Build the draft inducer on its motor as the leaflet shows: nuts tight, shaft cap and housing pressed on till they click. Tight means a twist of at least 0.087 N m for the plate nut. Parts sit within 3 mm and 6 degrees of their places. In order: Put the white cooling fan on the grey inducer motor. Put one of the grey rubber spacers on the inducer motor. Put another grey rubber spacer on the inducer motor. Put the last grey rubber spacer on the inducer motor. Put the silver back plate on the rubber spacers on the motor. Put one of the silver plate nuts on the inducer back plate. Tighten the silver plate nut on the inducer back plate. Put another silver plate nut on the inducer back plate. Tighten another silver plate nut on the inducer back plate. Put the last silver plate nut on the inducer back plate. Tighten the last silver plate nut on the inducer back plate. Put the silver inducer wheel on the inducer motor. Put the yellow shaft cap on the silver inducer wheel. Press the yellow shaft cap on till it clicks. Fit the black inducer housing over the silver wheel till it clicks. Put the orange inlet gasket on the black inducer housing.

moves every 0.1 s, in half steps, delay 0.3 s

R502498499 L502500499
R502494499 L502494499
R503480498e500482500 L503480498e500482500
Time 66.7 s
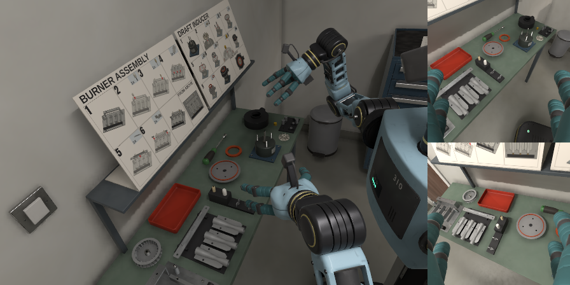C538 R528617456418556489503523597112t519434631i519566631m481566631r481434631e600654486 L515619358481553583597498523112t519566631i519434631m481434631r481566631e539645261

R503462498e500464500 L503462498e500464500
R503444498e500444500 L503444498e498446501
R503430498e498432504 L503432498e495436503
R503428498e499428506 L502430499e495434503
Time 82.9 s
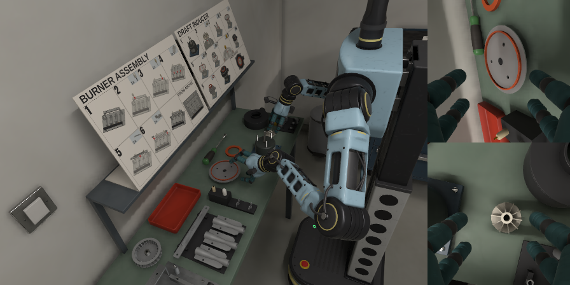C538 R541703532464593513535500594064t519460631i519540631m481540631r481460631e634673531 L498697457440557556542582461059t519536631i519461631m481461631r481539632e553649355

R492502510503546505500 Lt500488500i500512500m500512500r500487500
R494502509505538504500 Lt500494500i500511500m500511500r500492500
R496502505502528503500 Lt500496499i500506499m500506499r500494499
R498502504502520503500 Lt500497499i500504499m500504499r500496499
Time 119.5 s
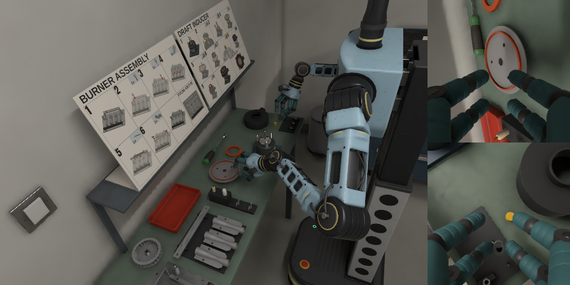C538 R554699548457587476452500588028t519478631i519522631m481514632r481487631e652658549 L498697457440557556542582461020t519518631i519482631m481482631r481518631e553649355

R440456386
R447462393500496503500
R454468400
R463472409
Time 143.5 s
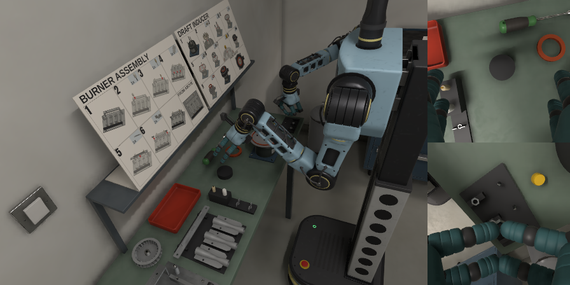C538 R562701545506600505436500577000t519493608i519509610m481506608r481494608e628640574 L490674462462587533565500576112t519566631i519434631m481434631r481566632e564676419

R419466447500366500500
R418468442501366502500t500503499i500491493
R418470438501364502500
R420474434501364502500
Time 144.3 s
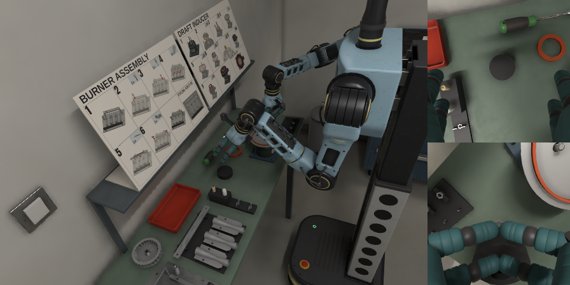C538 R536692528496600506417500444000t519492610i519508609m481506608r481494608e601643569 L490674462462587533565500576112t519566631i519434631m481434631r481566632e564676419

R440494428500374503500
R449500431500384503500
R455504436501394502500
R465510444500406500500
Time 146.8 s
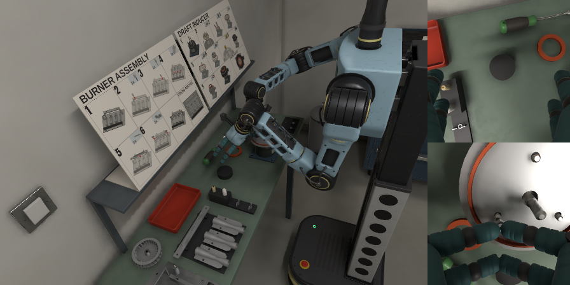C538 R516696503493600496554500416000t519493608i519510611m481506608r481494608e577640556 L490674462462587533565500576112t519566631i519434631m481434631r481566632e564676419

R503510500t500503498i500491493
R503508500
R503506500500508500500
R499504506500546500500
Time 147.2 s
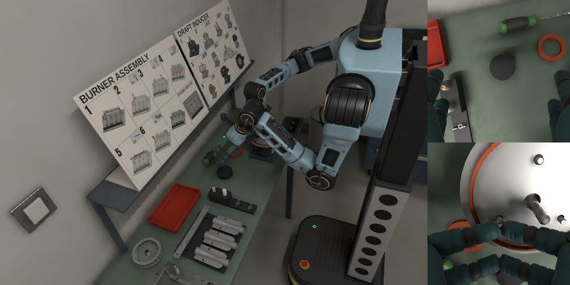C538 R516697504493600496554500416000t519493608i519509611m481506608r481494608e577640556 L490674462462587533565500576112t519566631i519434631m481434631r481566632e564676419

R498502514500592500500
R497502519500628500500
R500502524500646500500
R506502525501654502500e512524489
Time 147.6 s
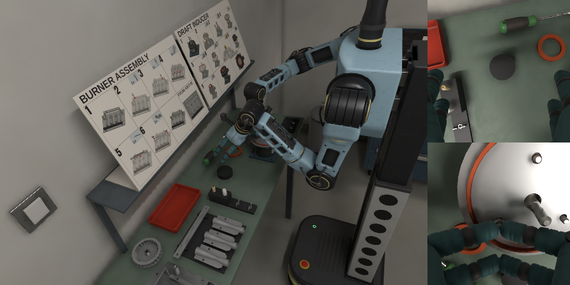C538 R516698504493600497538500408000t519493609i519509610m481506608r481494608e578641555 L490674462462587533565500576112t519566631i519434631m481434631r481566632e564676419

R510502525501656502500e512526489
R513502522501656502500e514528488
R517502520501656502500e516532484
R521502517501656502500
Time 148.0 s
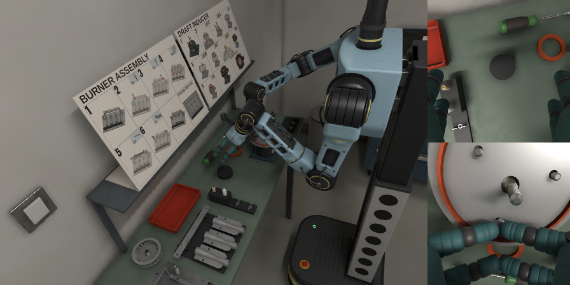C538 R516698508493600503460500408000t519493609i519509610m481506608r481494608e580645554 L490674461462587533565500576112t519566631i519434631m481434631r481566632e564676419

R524502513501650502500
R519502509500610500500
R512502506500564500500
hold
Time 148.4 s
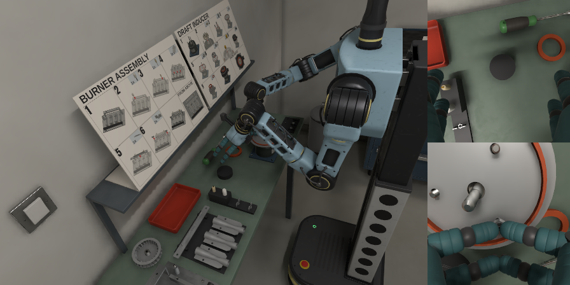C538 R519698511497600507405500467000t519492609i519509610m481506608r481494608e582650551 L490674461462587533565500576112t519566631i519434631m481434631r481566632e564676419

hold
hold
hold
R501502504500496500500t500503499i500494495m500497498r500503498
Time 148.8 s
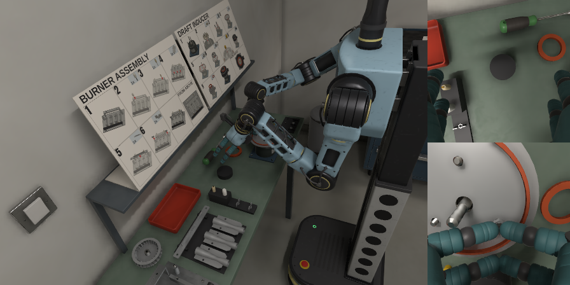C538 R520698511499600507400500495000t519492609i519509610m481506608r481494608e583652550 L490674461462587533565500576112t519566631i519434631m481434631r481566632e564676419

R501504504500486500500t500501499i500498498m500499499r500501499
R494504502500450500500t500499500i500501500m500501500r500499500
R489502498500410500500t500497500i500504500m500503500r500497500
R484502494502376499500t500495500i500505501m500505500r500495500
R482500488501358502500i500505501
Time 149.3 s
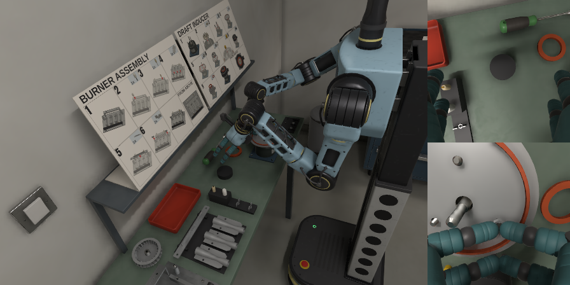C538 R520698511499600507400500491000t519492609i519509609m481507608r481494608e583652550 L490674461462587533565500576112t519566631i519434631m481434631r481566632e564676419

R483500483501350502500
R487498478500346500500i500503501
R493498476500346500500i500501500
R497498475500346500500i500499500m500501500r500499500
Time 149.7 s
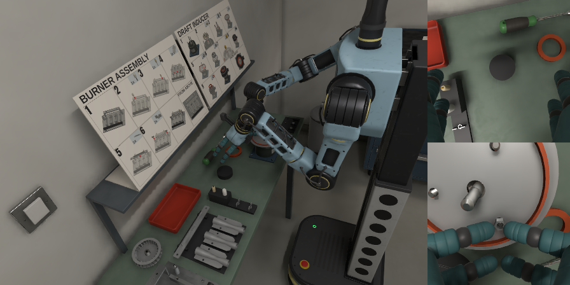C538 R517699510495600506425500434009t519488609i519513609m481511608r481490608e581647553 L490674462462587533565500576112t519566631i519434631m481434631r481566632e564676419

R502498474500346500500r500498500
R506498477500352500500m500501501e486468512
R506498484500392500500
R506498491500436500500
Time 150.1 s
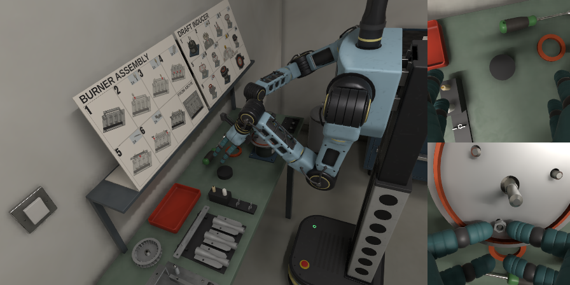C538 R515699506492600500499500400011t519487609i519514610m481512608r481488608e579643555 L490674462462587533565500576112t519566631i519434631m481434631r481566632e564676419

hold
hold
hold
hold
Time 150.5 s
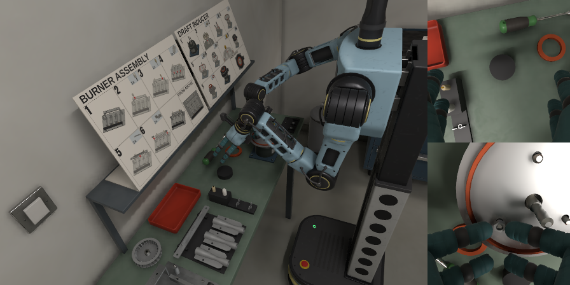C538 R516699504493600496553501415010t519487609i519513610m481513609r481487608e578640556 L490674462462587533565500576112t519566631i519434631m481434631r481566632e564676419

R500500497500504500500t500505500i500495499m500495500r500504500
R499500496
R499500496500506500500t500505500i500495500m500495500r500504501
R500498500500514500500t500501500i500499500m500495500r500504501
R499500506500548500500t500499500i500501500m500495500r500505500
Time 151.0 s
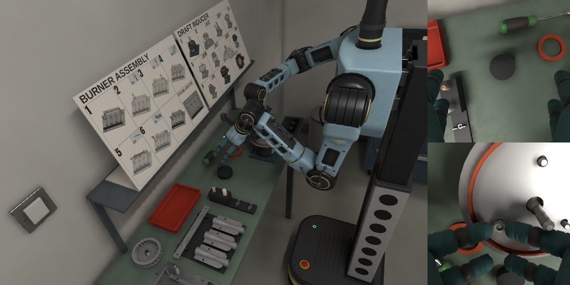C538 R516699504493600496554500416006t519489609i519511609m481511609r481488608e577640556 L490674462462587533565500576112t519566631i519434631m481434631r481566632e564676419

R498502514500588500500t500501500i500499500m500498500r500503500
R498500518500622500500t500503498i500495497m500497497r500503497
R500500522498642501500
R506502523501650502500t500504498m500496496r500503496
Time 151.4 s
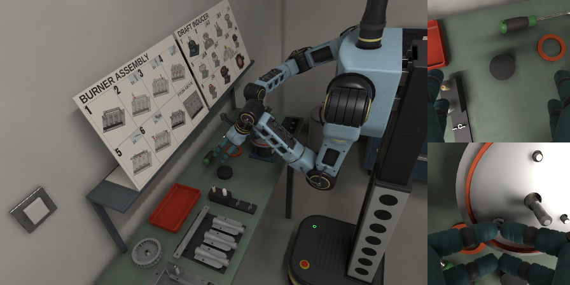C538 R516698504493600497543500409002t519491609i519509609m481506609r481493610e578641555 L490674462462587533565500576112t519566631i519434631m481434631r481566632e564676419

R510502522501654502500i500494497r500504497
R517502520501656502500t500505497i500494496m500496497
R520502518500656500500i500493496r500505497
R524502513500656500500i500492495m500495496r500505496e515532482
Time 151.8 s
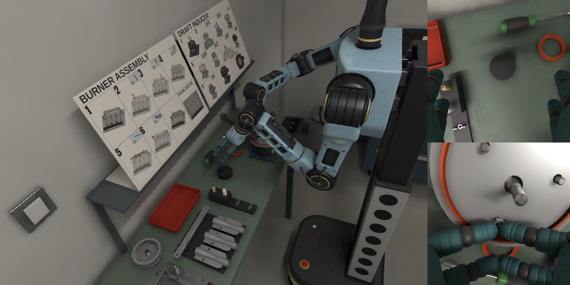C538 R515698507493600502470500405001t519491609i519509609m481505608r481493608e579645553 L490674462462587533565500576112t519566631i519434631m481434631r481566632e564676419

R524502510500648500500
R519500503501608502500t500506496i500491494m500494496r500506496
R513500501503564500500
Rt500507495i500490493m500493495r500507495
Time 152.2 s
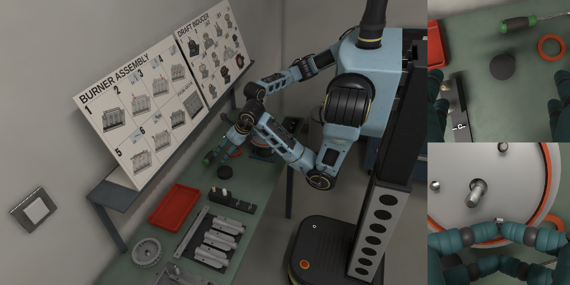C538 R518698511497600507409500459001t519491609i519509609m481505608r481494608e582650551 L490674462462587533565500576112t519566631i519434631m481434631r481566632e564676419

hold
R502502499500502500500i500489492m500492494r500508494
Rt500508494i500488491m500491493r500509493
hold
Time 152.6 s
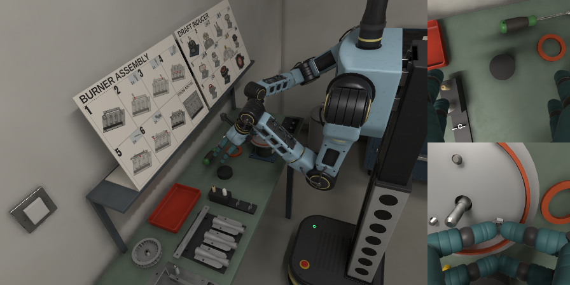C538 R520698511500600508400500495001t519491609i519509609m481505608r481494608e583652550 L490674462462587533565500576112t519566631i519434631m481434631r481566632e564676419

Rt500506495i500491493m500493495r500507495
R502502499500496500500t500502499i500497498m500498499r500502499
R499502498500484500500t500499500i500501500m500501500r500499500
R493502497500450500500t500496500i500504500m500503500r500497500
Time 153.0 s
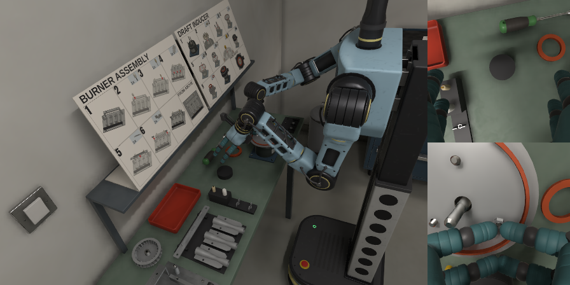C538 R520698511500600508400500495001t519491609i519509609m481505607r481494608e583652550 L490674462462587533565500576112t519566631i519434631m481434631r481566632e564676419

R487502495500410500500t500495500i500505500m500504499r500496499
R484500491501376502500
R481498487501356502500i500502500m500505500r500497500
R484498484500348500500m500504501
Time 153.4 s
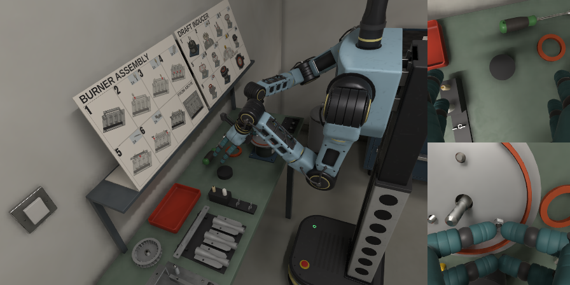C538 R519699511498600507403500475007t519488609i519511609m481507608r481491608e582651550 L490674462462587533565500576112t519566631i519434631m481434631r481566632e564676419

R488498479500346500500r500498501
R491498477500346500500m500502501
R496498473500346500500
R502498474500346500500r500499501
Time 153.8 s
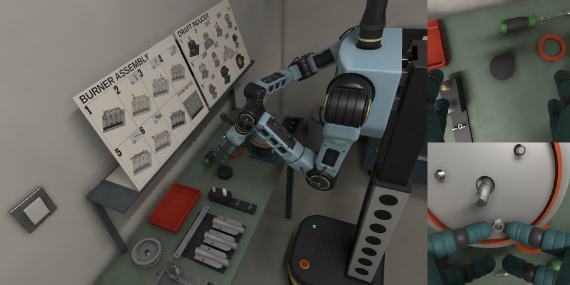C538 R516699508493600504449500414011t519486609i519514609m481512608r481488608e580646553 L490674462462587533565500576112t519566631i519434631m481434631r481566632e564676419

R506498477500354500500
R507498483500392500500
hold
R504498495500474500500
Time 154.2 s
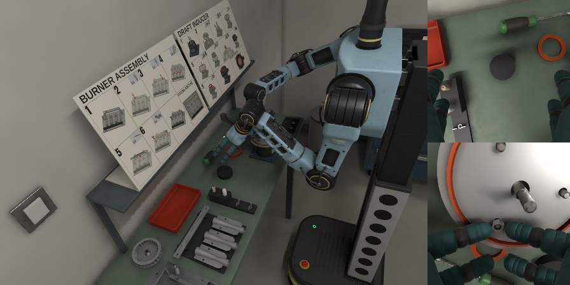C538 R515699504492600498529500404011t519486609i519514609m481513609r481487609e578642555 L490674462462587533565500576112t519566631i519434631m481434631r481566632e564676419

hold
hold
hold
R501500502500502500500t500505500i500495500m500496500r500505500
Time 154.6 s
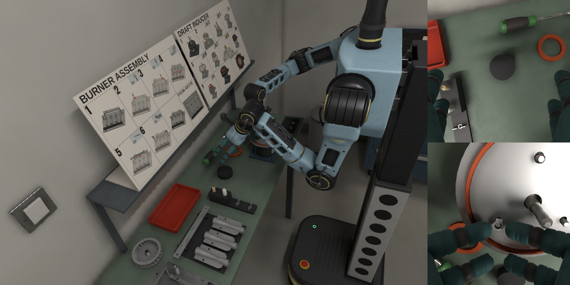C538 R516699503493600496554500416011t519486609i519514609m481513609r481487609e577640555 L490674462462587533565500576112t519566631i519434631m481434631r481566632e564676419

R501500502500504500500
R501500502500506500500t500505500i500495500m500495500r500505500
R501500502500514500500t500505500i500495500m500495500r500505500
R499500506500548500500t500499500i500501500m500496500r500505500e500500500
R498502514500588500500t500501499i500498499m500499499r500502499
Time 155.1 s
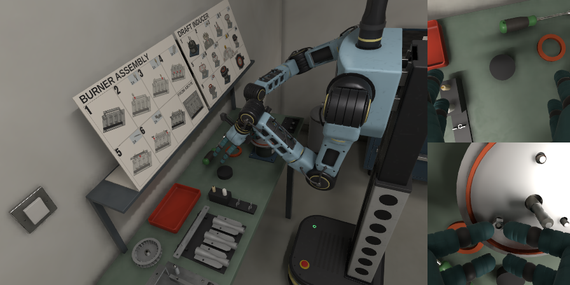C538 R516699503493600496554500416003t519490609i519510609m481510609r481491609e577640555 L490674462462587533565500576112t519566631i519434631m481434631r481566632e564676419

R498502518498622501500t500504496i500494495m500495496r500505495
R500500522498642501500t500508495i500489492m500491492r500509491
R504500524501652502500t500509494i500488491m500489491r500510491
R509500523501656502500
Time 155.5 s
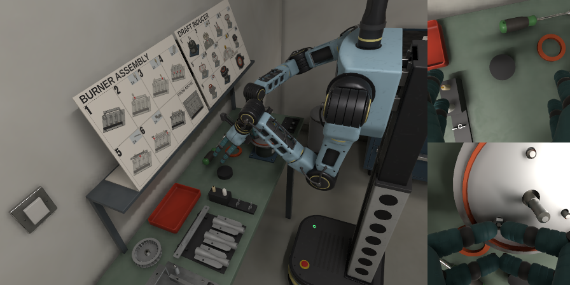C538 R515699505493600498529500404002t519491609i519509609m481507609r481494609e578641555 L490674462462587533565500576112t519566631i519434631m481434631r481566632e564676419

R515500521501656502500m500491493r500509493
R520500518500656500500
R522500514500654500500
R523502508500646500500
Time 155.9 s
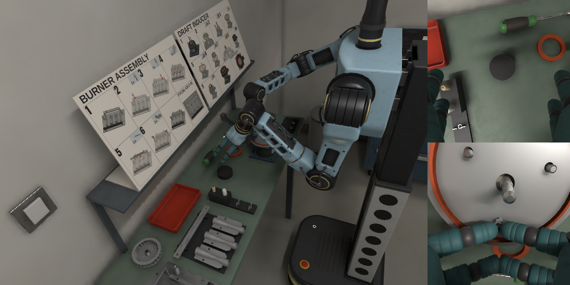C538 R516699509493600504451500413001t519492609i519509609m481505607r481495607e580646553 L490674462462587533565500576112t519566631i519434631m481434631r481566632e564676419

R518500505501608502500
R511500502501564502500
hold
hold
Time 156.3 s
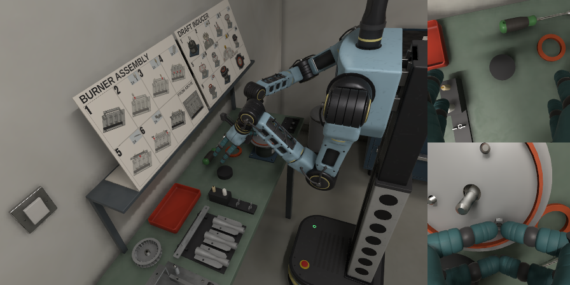C538 R519699511498600507403500476001t519492609i519509609m481505607r481495607e583651550 L490674462462587533565500576112t519566631i519434631m481434631r481566632e564676419

hold
hold
R500502500500496500500t500506496i500490493m500493495r500507495
R498502501500486500500t500502499i500496498m500498499r500502499
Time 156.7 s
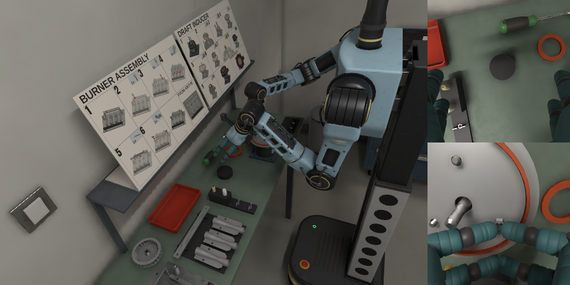C538 R520699511499600508400499495001t519492609i519509609m481505607r481495607e583652550 L490674462462587533565500576112t519566631i519434631m481434631r481566632e564676419

R493502497500450500500t500499500i500501500m500501500r500499500
R487502495502410499500t500497500i500503500m500503500r500497500
R481502491502376499500t500497500
R482500488502356499500i500503500e480462521
R484500484500350500500i500501500e483460521
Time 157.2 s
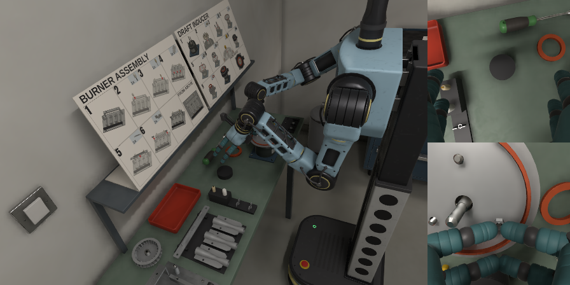C538 R519699511498600507402499482002t519491609i519509609m481507608r481494608e582651550 L490674462462587533565500576112t519566631i519434631m481434631r481566632e564676419

R488498479500346500500t500499500
R493498476500346500500i500499500m500501500r500498500
R497498475500346500500m500502500
R502498474499346498500m500502501r500498501
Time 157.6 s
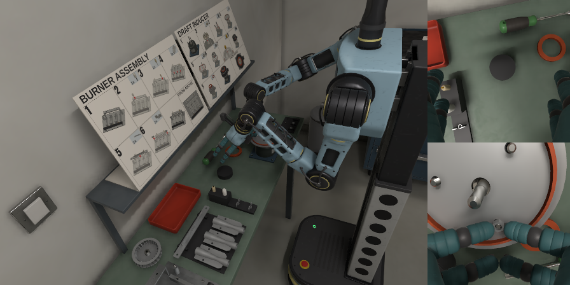C538 R516699509494600505440500420007t519489609i519512609m481509608r481492608e580645553 L490674462462587533565500576112t519566631i519434631m481434631r481566632e564676419

R506498477499352498500m500502501r500498501
R507498483500392500500
R505498489500436500500m500501501
R504500495500474500500
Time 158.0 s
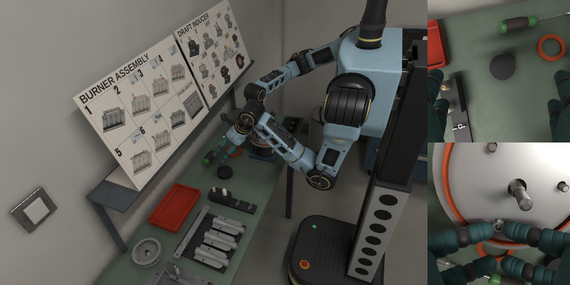C538 R515699505492600499520500402007t519488609i519511609m481510608r481490608e578641555 L490674462462587533565500576112t519566631i519434631m481434631r481566632e564676419

hold
hold
hold
R501498502500504500500t500505500i500495500m500495500r500505500
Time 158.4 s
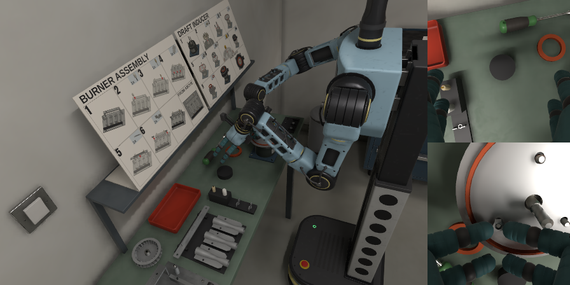C538 R516699503494600496554500416007t519488609i519511609m481511609r481489609e577640555 L490674462462587533565500576112t519566631i519434631m481434631r481566632e564676419

R501498502500514500500
R499498508500550500500t500505500i500495500m500495500
R498500514500590500500t500500499i500499500m500499500r500501500
R499502520500626500500t500503497i500495496m500497497r500503497
R502502523501644502500m500496496r500504496
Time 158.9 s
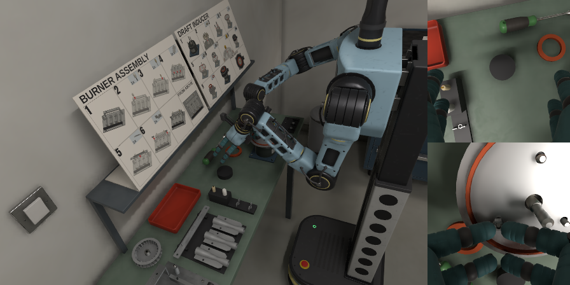C538 R516699503493600496551500414002t519491609i519509609m481508609r481492609e577640555 L490674462462587533565500576112t519566631i519434631m481434631r481566632e564676419

R506502525501652502500t500505497i500494495m500495496r500505496
R509500523501654502500i500493496m500495497r500505497e512526489
R515500521501654502500i500493495m500495496e512528489
R518500519500654500500t500505497i500492495m500494496r500506496e512528486
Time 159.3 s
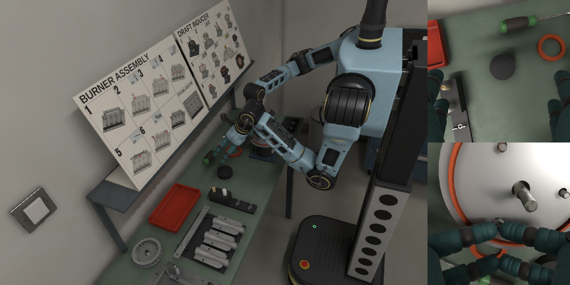C538 R515699506493600501490500401000t519492608i519508609m481506608r481494608e579644554 L490674462462587533565500576112t519566631i519434631m481434631r481566632e564676419

R522500514500654500500i500491494
R524502510500648500500t500506496i500491493m500493495r500507495
R519502506501608502500
R512502504501564502500i500489492m500492494r500508494
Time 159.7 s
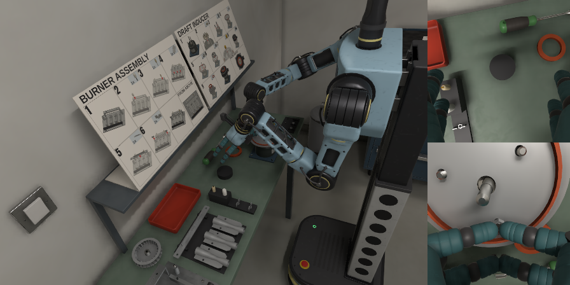C538 R517699510496600506420500441000t519492609i519508609m481506608r481494607e581648552 L490674462462587533565500576112t519566631i519434631m481434631r481566632e564676419

Rt500507495
Ri500488491m500491493r500509493
hold
hold
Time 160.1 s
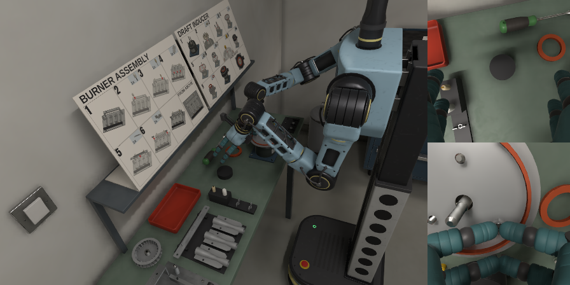C538 R520699511499600508400499494000t519492609i519508609m481505607r481495607e583652550 L490674461462587533565500576112t519566631i519434631m481434631r481566632e564676419

R501502502502494499500t500506496i500491493m500493495r500507495
R498502501502484499500t500502499i500497498m500498499r500502499
R494502499502448499500t500499500i500501500m500501500r500499500
R488502496500410500500t500496500i500504500m500503500r500497500
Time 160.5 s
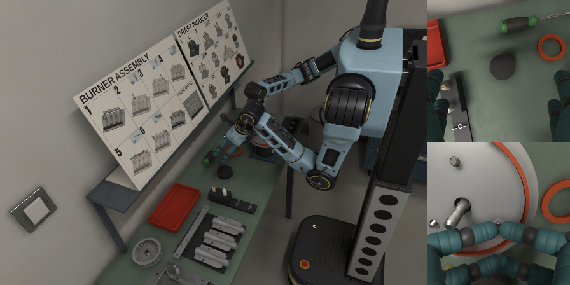C538 R520699511499600508400499495000t519492609i519508609m481505607r481495607e583652550 L490674461462587533565500576112t519566631i519434631m481434631r481566632e564676419

R483502493500374500500
R482500488500356500500t500497500
R483498483500348500500t500499500
R488498479500346500500t500501500
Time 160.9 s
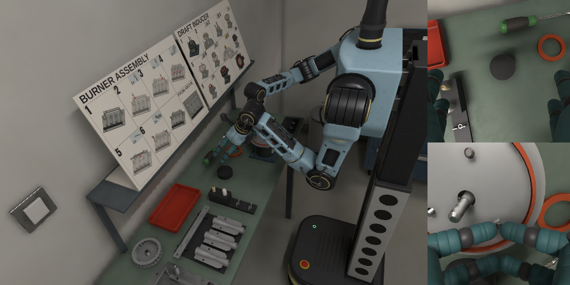C538 R518699510497600507409500459005t519489609i519511609m481508608r481492608e582649551 L490674462462587533565500576112t519566631i519434631m481434631r481566632e564676419

R493498476500346500500i500499500m500502500r500498500
R497498475500346500500
R502498474500346500500m500502501r500498501
R506498477500352500500t500499500m500502501r500498501
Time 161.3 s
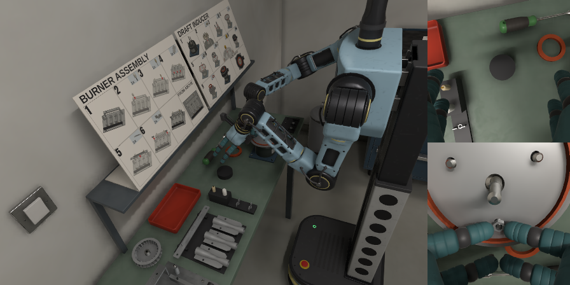C538 R515699508492600503468500405007t519489609i519512609m481509608r481491608e579644554 L490674462462587533565500576112t519566631i519434631m481434631r481566632e564676419

R505498482500392500500
R505498489500436500500r500499501
hold
hold
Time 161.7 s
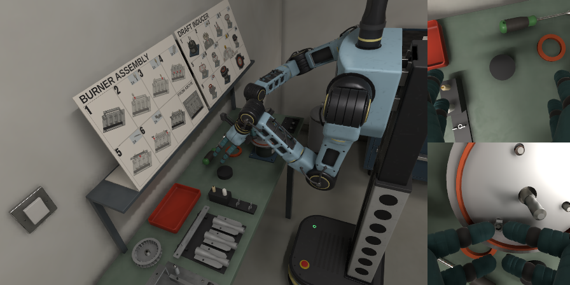C538 R516699504493600497544500410006t519488609i519511609m481511609r481489608e578640555 L490674462462587533565500576112t519566631i519434631m481434631r481566632e564676419

hold
hold
R503500500500504500500t500505500i500495500m500495500r500505500
R501500502500516500500e498496501
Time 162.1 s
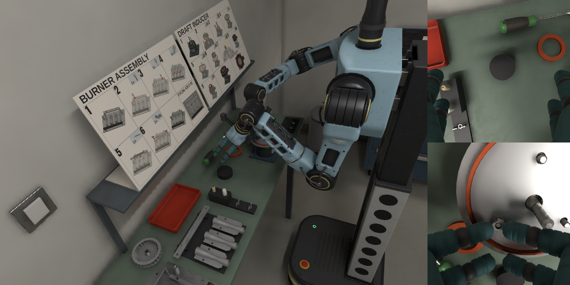C538 R516699503493600496555500416007t519488609i519511609m481511609r481489609e577640555 L490674462462587533565500576112t519566631i519434631m481434631r481566632e564676419

R499500508500550500500i500495500r500505500
R498500514500590500500t500499500i500501500m500495500r500504500
R497502519500624500500t500503498i500496497m500497498r500503497
R500502524500644500500t500503497i500495496m500496496r500504496
R504502524500652500500t500505498i500493496m500495496r500505496
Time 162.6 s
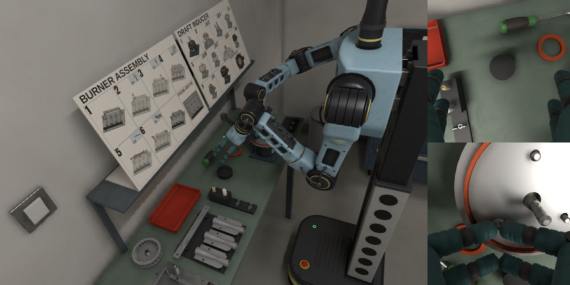C538 R515699504493600497537500407001t519491609i519508609m481507609r481493609e577640555 L490674461462587533565500576112t519566631i519434631m481434631r481566632e564676419

R509500523501656502500t500505497i500492495m500495496r500505496
R515500521501656502500m500495496r500506496
R518502519501656502500i500491494m500494496r500506495
R522502514501656502500t500506496m500494495r500507495e516532484
